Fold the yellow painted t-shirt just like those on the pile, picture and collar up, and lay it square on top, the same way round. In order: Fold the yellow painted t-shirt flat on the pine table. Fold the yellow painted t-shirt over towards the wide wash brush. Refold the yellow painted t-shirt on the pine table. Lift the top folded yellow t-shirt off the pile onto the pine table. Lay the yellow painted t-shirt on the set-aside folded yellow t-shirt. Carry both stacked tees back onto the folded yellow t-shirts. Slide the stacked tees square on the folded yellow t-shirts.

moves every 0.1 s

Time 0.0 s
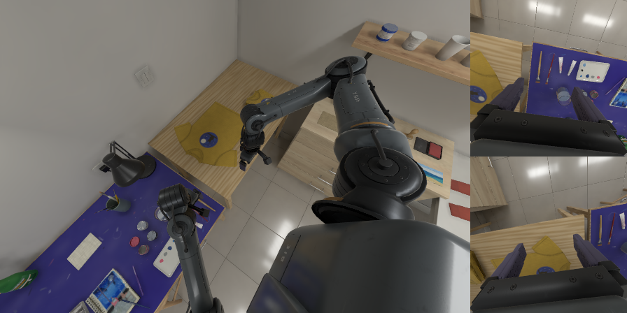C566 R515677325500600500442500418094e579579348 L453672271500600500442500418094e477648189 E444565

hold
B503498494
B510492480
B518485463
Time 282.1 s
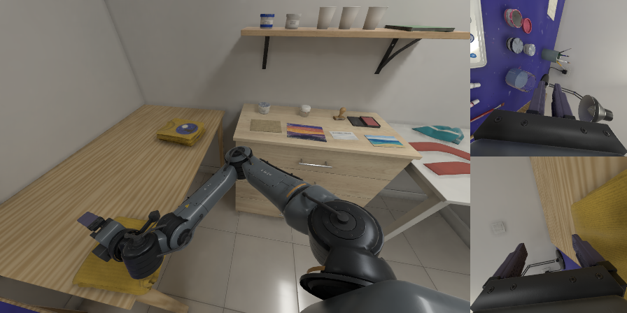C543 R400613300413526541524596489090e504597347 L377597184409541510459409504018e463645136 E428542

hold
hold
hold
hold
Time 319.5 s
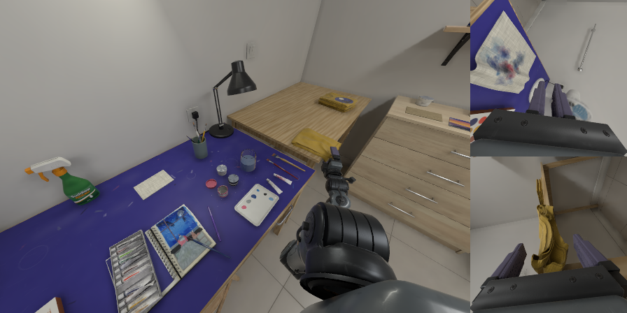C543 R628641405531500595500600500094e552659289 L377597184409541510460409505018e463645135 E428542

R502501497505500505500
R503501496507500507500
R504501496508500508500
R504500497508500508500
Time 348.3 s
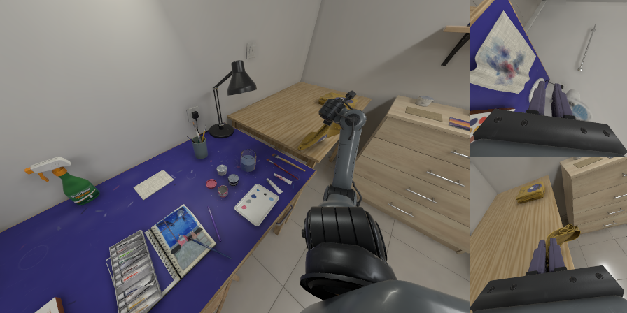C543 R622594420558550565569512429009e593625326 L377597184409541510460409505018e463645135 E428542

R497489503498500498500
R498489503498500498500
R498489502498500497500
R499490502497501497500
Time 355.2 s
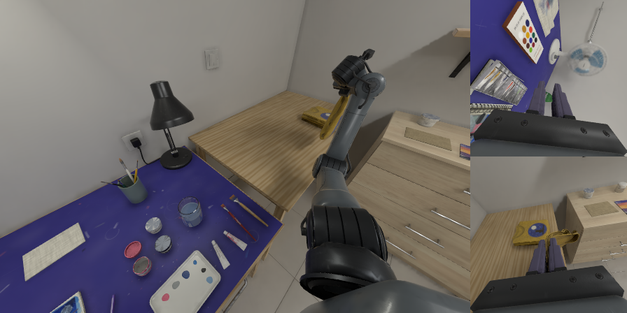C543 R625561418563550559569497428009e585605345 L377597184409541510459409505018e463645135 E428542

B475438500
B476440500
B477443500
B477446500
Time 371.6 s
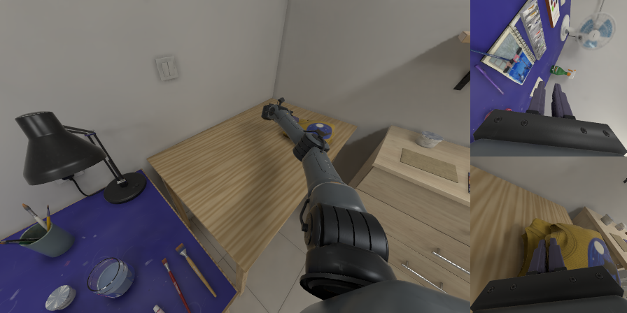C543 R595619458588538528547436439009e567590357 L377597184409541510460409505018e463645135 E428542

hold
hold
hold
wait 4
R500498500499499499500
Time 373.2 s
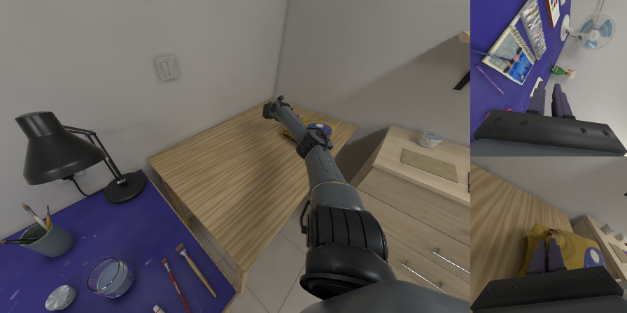C543 R594614460586537534550432446009e570587356 L377597184409541510460409505018e463645136 E428542

R498495503498496498500
R498496503498497498500
R498496503498497498500
R498497504498496498500
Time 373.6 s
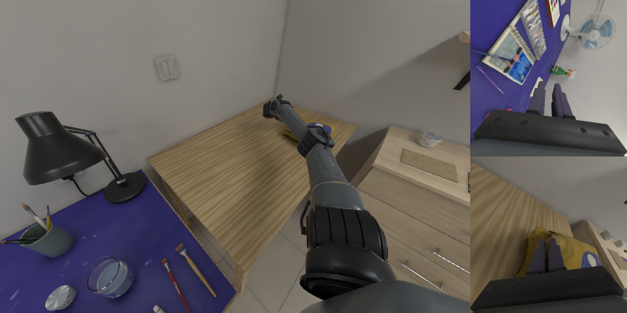C543 R594613461586536537551430450009e570585357 L377597184409541510459409504018e463645136 E428542

R498498504498496498500
R498498503498497498500
R498498503498497498500
R498498504499497498500
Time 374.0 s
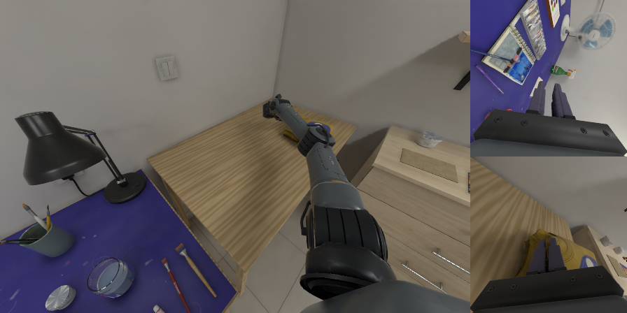C543 R593612462584534541551427456009e570584357 L377597184409541510459409505018e463645136 E428542

R498498503499498499500
R499499502499499499500
hold
hold
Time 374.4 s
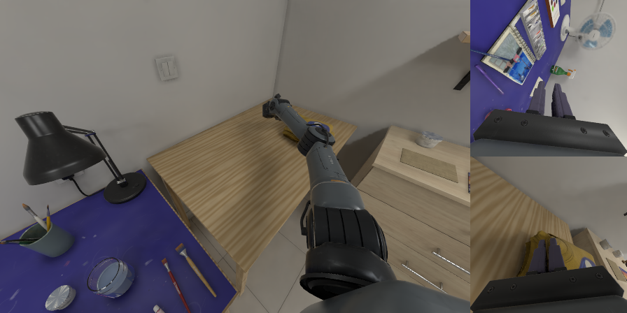C543 R592611463584533543551426457009e570584357 L377597184409541510460409505018e463645136 E428542

hold
hold
R502496498501500501500
R503492496502501502500
R503489495502502503500e504495500
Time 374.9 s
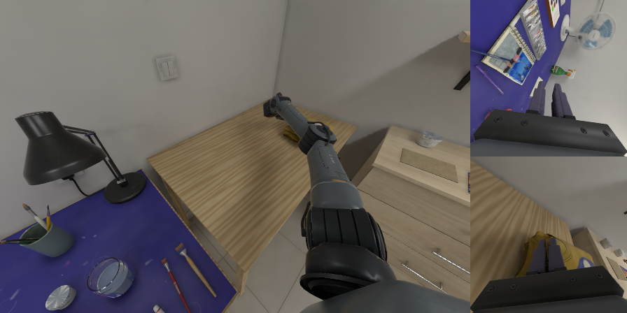C543 R593609462584534543552428455009e570582357 L377597184409541510460409505018e463645136 E428542

R504489495502503503500e503496500
R505489494502503503500
R504488494503502503500
R504487494503502503500
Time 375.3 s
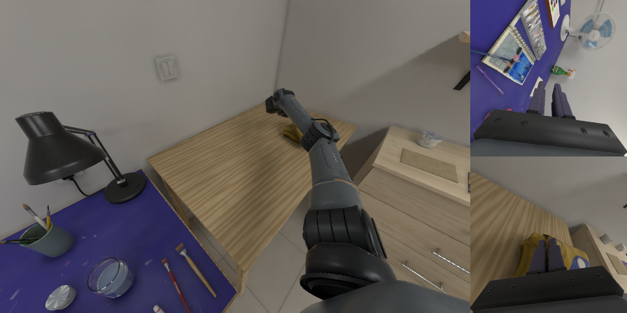C543 R594605460584536541554432451009e571579357 L377597184409541510460409505018e463645136 E428542

R505488493502503503500
R506488493503503503500
R506487493503503503500
R506486493503503503500
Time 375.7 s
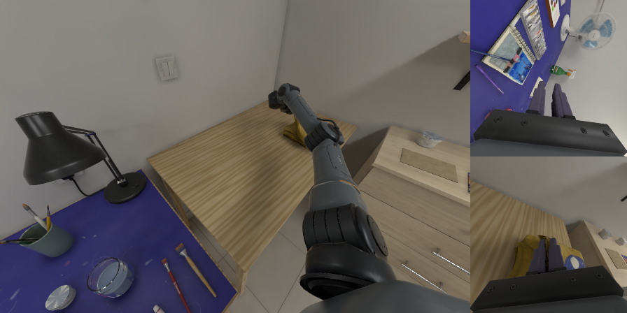C543 R597598457583539539555438445009e575579356 L377597184409541510459409505018e463645136 E428542

R505486493504502504500
R505486493504502504500
R507486492504502503500
R507486492504502503500
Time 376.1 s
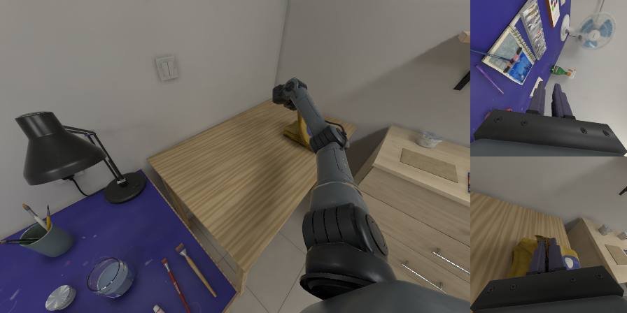C543 R599592453582541540557445439009e579581354 L377597184409541510459409504018e463645136 E428542

R507487491504502504500
R507486491504502504500
R508486490504502504500
R509486490504502504500
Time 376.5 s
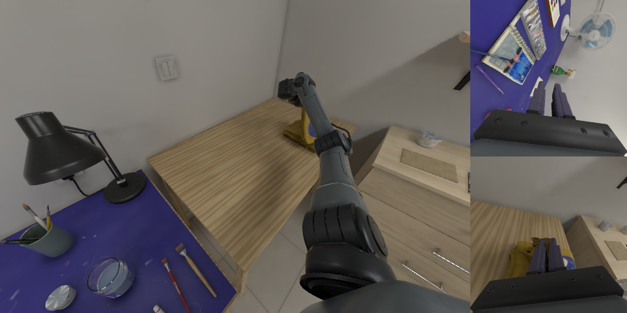C543 R603586449580544540559453435009e583584352 L377597184409541510460409504018e463645136 E428542

R509487489504502504500
R510487488505501503500
R511486488505501504500
R512487487504501504500
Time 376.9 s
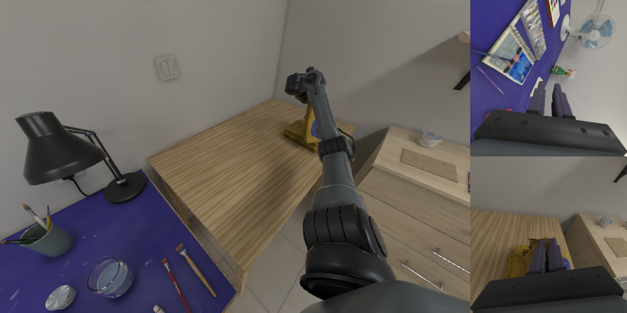C543 R607580444578546542560460431009e586588350 L377597184409541510460409505018e463645136 E428542

R512487487504501504500
R512488487505501504500
R512488487505501504500
R513489486505501504500
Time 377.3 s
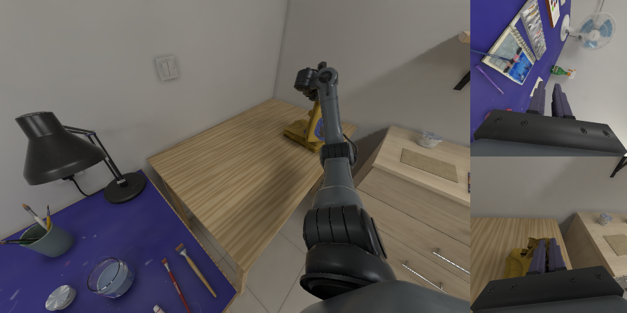C543 R613574437576548545562470427009e588592348 L377597184409541510460409505018e463645136 E428542

R513489487505501504500
R513489488504500503500
R512489488504500503500e505508495
R511490489504500503500e504507495
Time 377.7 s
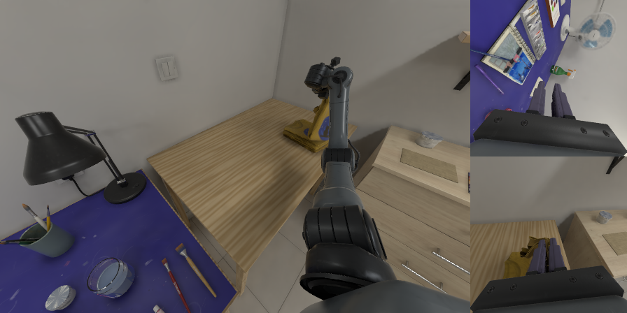C543 R618570431573549548563478426009e589596346 L377597184409541510460409505018e463645136 E428542

R511491490503500503500e502505497
R510491491503500503500
R509491492504501503500
R508491493504501503500
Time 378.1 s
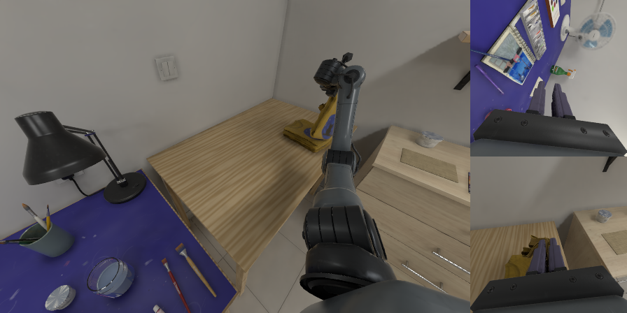C543 R622565428571549550564485424009e590598345 L377597184409541510459409505018e463645136 E428542

R508493494504500503500
R507494495503500503500
R505494495502500502500
R504494497502500502500
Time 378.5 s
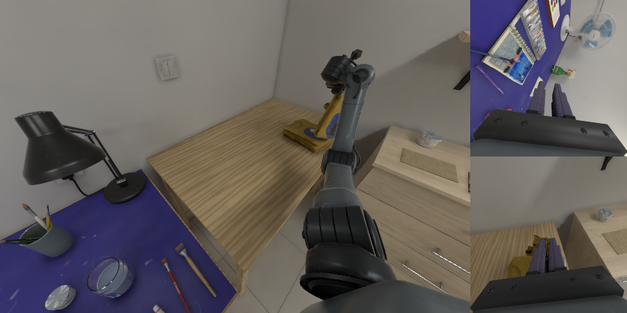C543 R625563425569550552564490424009e590598345 L377597184409541510459409504018e463645136 E428542

R503494498
R503495498502500501500
R502496498502500501500
R502496499502500501500
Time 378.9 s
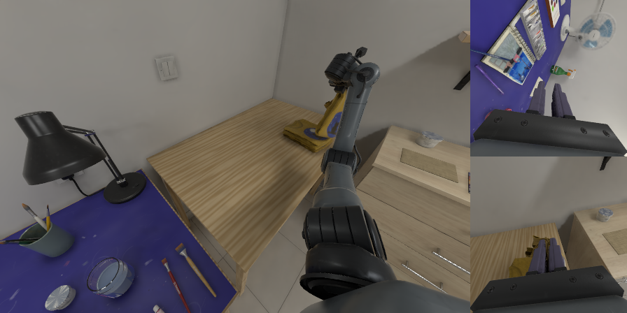C543 R626561424568550553564493424009e590597345 L377597184409541510459409505018e463645136 E428542

R501496499
R501496499501500501500
R501496500501500502500
R501497500
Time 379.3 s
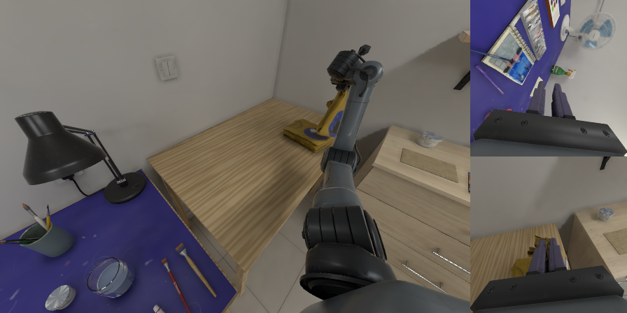C543 R627559424567550554565496424009e589596346 L377597184409541510460409505018e463645136 E428542

R500498500501500501500
R500499500
hold
hold
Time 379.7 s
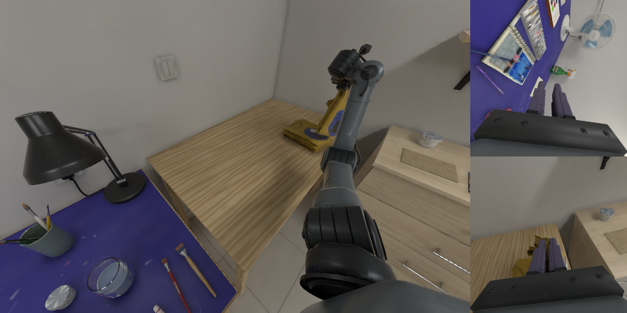C543 R627559424567550555565496424009e589596346 L377597184409541510460409505018e463645136 E428542

hold
hold
hold
hold
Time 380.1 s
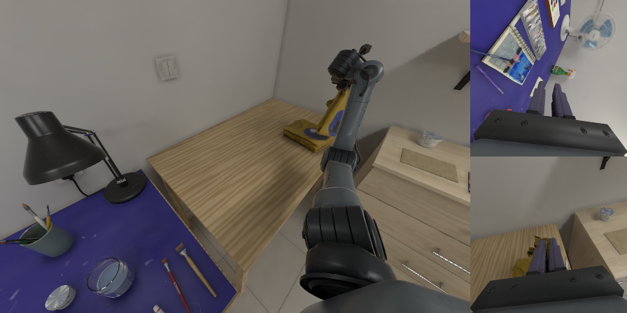C543 R627559424567550555565496424009e589596346 L377597184409541510460409505018e463645136 E428542

hold
hold
hold
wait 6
R500500501501499500500
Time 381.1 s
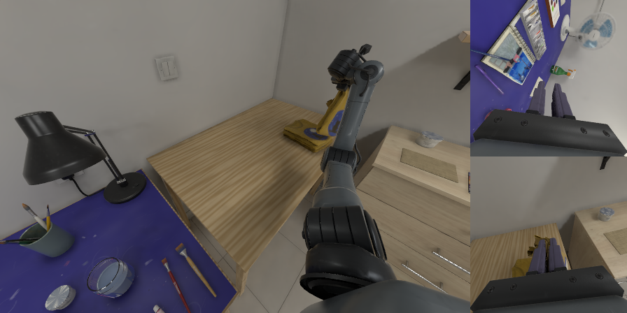C543 R627559424567550555565496424009e589596346 L377597184409541510460409505018e463645136 E428542

R500500502501497500500
R500501502500495500500
R500501503500495500500
R500501504500495500500
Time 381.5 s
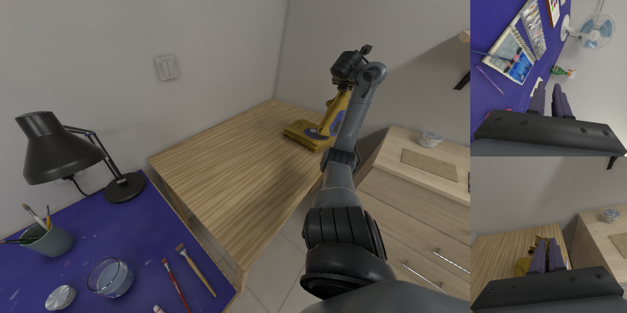C543 R627559425564550559569497428009e589597345 L377597184409541510460409505018e463645136 E428542

R500501504500494500500e501504498
R499501504500494500500e500505498
R499501504500494500500
R500501504500494500500
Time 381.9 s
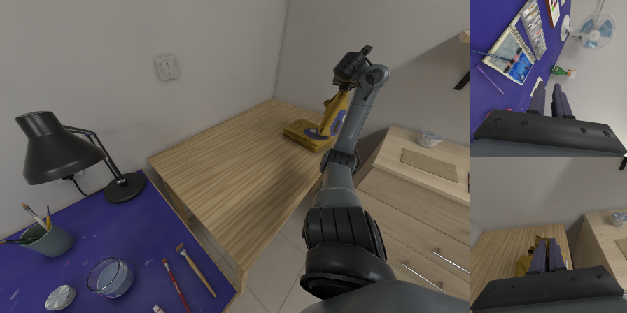C543 R627560427559550564575496434009e589598345 L377597184409541510459409505018e463645136 E428542

R500501504501493500500
R500502504501493501500
R500502504500493501500
R500501505500493500500
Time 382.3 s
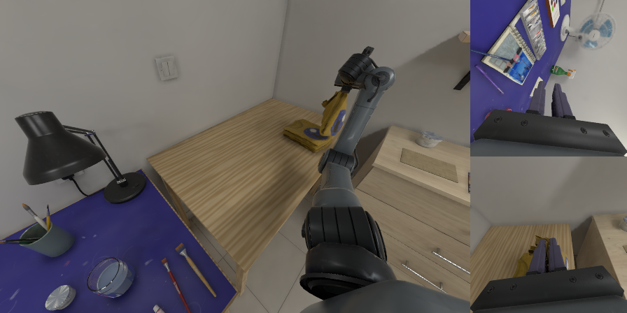C543 R627560428551550570582497442009e588599345 L377597184409541510459409505018e463645136 E428542

R500501505500493500500e497504500
R500502504500493500500
R499502504500493500500
R499502504500494500500
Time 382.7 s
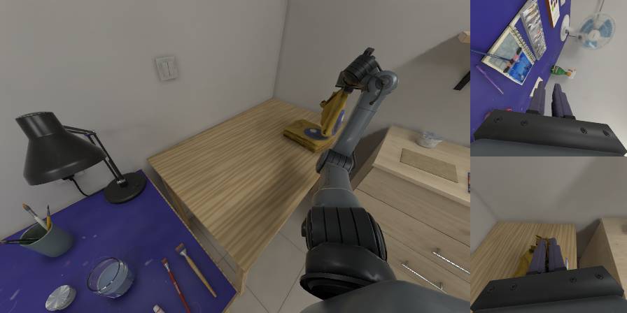C543 R627561430545550574587497450009e587600346 L377597184409541510460409504018e463645135 E428542

R500501504500494500500
R500500504500494500500
R500500504500494500500e495501503
R500501503500494500500
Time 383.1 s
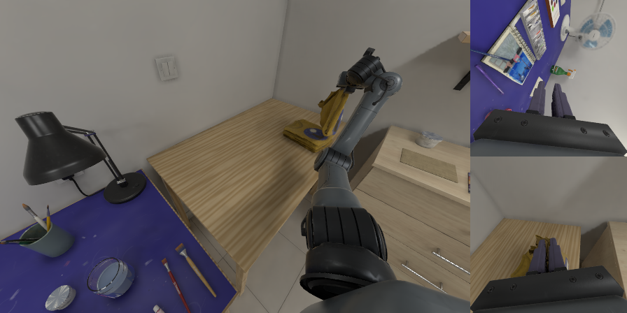C543 R627562432537550578591496459009e585599347 L377597184409541510459409504018e463645135 E428542

R500502503500495500500
R500501503500496500500
R500501503500496500500
hold
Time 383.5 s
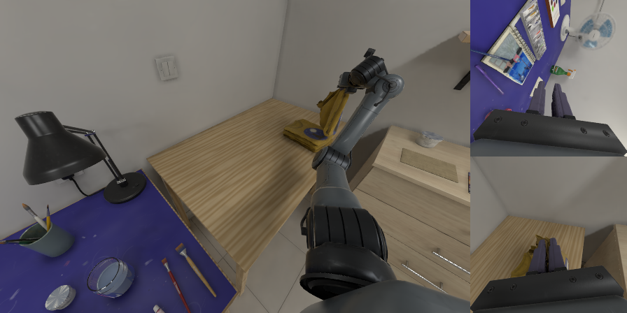C543 R627562433532550581594496465009e584599348 L377597184409541510459409505018e463645136 E428542

hold
hold
hold
hold
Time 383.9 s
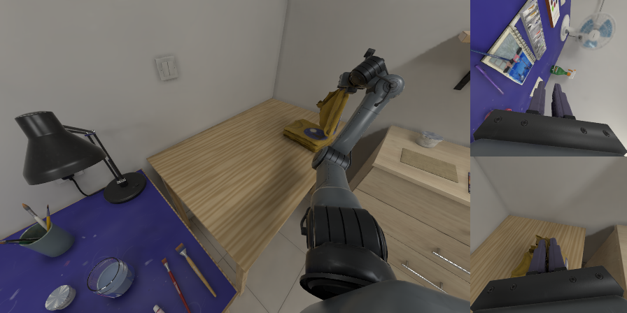C543 R627562434531550581594496466009e584599348 L377597184409541510460409505018e463645136 E428542

hold
hold
hold
hold
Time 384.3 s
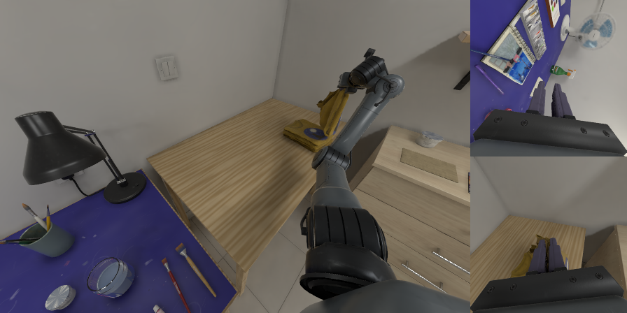C543 R627562434531550581594496466009e584599348 L377597184409541510460409505018e463645136 E428542

hold
R501502500
R501504500
R502504500
R502505500500501500500
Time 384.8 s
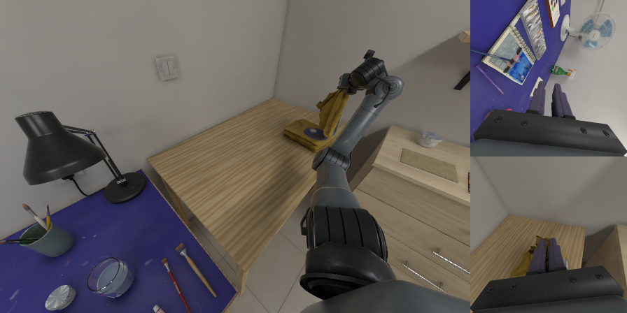C543 R627563434531550581594496466009e585600347 L377597184409541510460409505018e463645136 E428542

R502506501
R501506501
R501505500500501500500
R501506499
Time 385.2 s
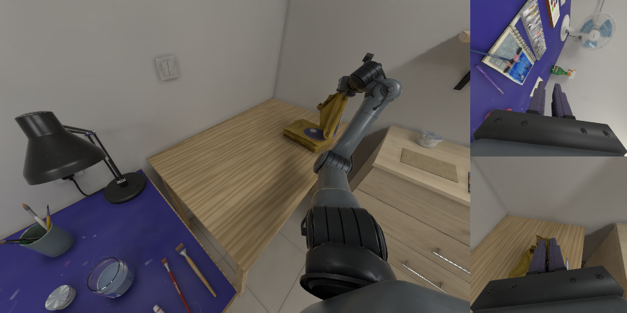C543 R628566434533550580593496464009e586602346 L377597184409541510459409505018e463645136 E428542

R500506499
R499505499500501500500
R498504498500502500500
R497504497500503500500
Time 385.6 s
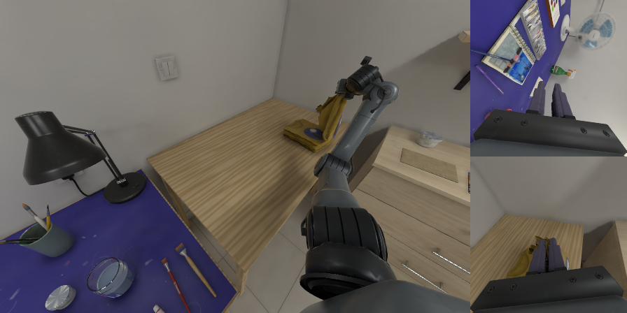C543 R628569433535550579592496462009e586605344 L377597184409541510459409505018e463645136 E428542

R495504497500503499500
R494504496500503499500
R494504495499503499500
R494503495499503499500
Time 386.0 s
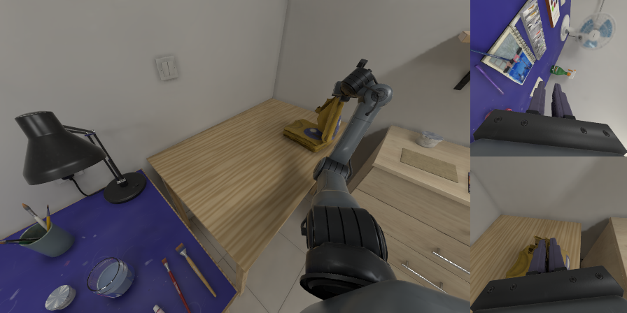C543 R625570431540550577590494457009e586608343 L377597184409541510459409505018e463645136 E428542

R493502496499503499500
R493502496499503499500
R493503496499504499500
R493503496499504499500
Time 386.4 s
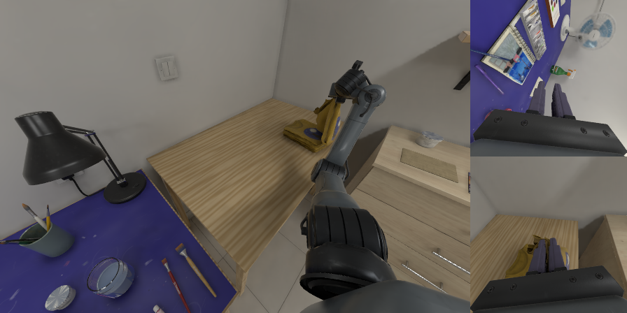C543 R622571429545550574588492453009e584610343 L377597184409541510460409505018e463645135 E428542

R493503496500504499500
R493503496500504499500
R494503497499504499500
R495503497499504499500
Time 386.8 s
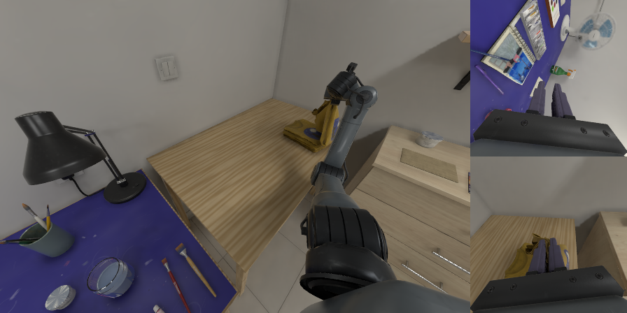C543 R619573428550550571584491447009e584612342 L377597184409541510460409505018e463645136 E428542

R495503497499504499500
R495502497499503499500
R495502498499503499500
R496502499499502499500
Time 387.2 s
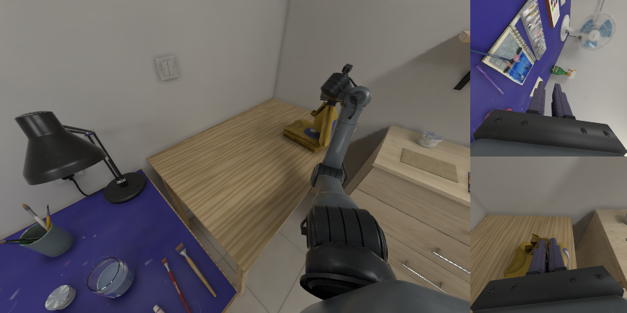C543 R617574426554550568582489443009e584613342 L377597184409541510459409505018e463645136 E428542

R498501499500501499500
hold
hold
hold
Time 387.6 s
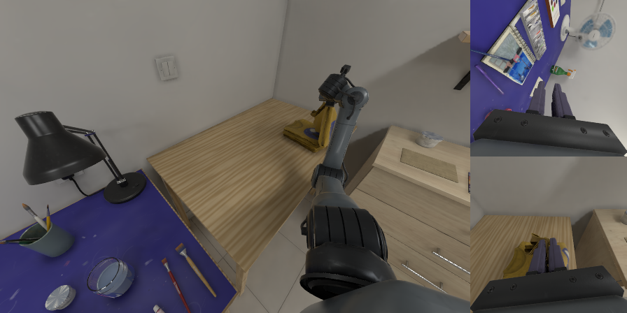C543 R616574426555549567581488442009e584613341 L377597184409541510460409505018e463645136 E428542

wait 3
R500499500
R501497500
R502495500500499501500
R502493499
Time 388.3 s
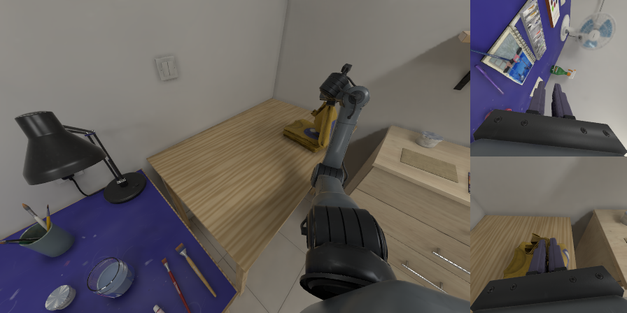C543 R617573426555550567581489443009e584613342 L377597184409541510460409505018e463645136 E428542

R502492499500499501500
R503492500501499501500
R503492500501499501500
R504492500501498501500
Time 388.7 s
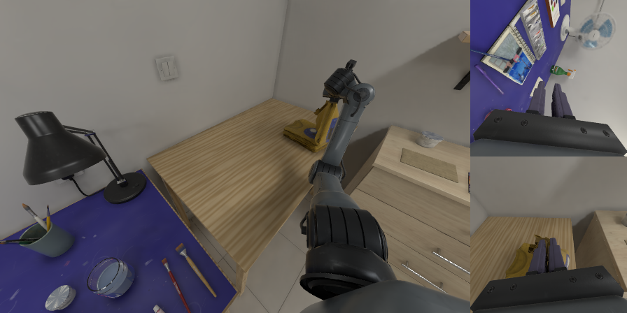C543 R618570426553550569582490444009e582611344 L377597184409541510460409505018e463645136 E428542

R504492501
R505492502501498501500
R506493502501498501500
R507494503501498501500
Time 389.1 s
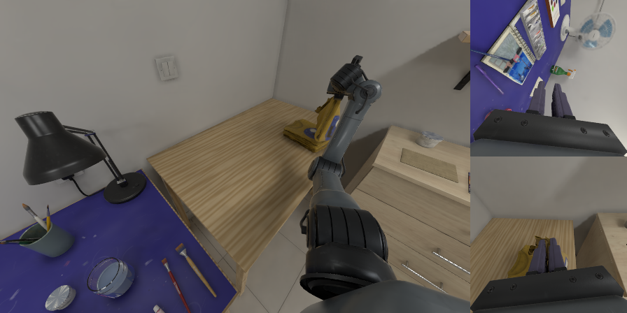C543 R620567426550550571584492446009e582608345 L377597184409541510460409505018e463645136 E428542

R508494504
R509495506500498501500
R510496507501498501500
R511497509501498501500
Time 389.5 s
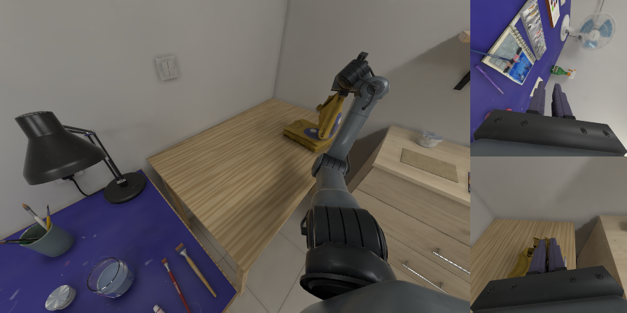C543 R624564429547550573586494449009e585604345 L377597184409541510460409504018e463645136 E428542

R513498509501498501500
R514498509501498501500
R514500510501498500500
R513501511501497500500
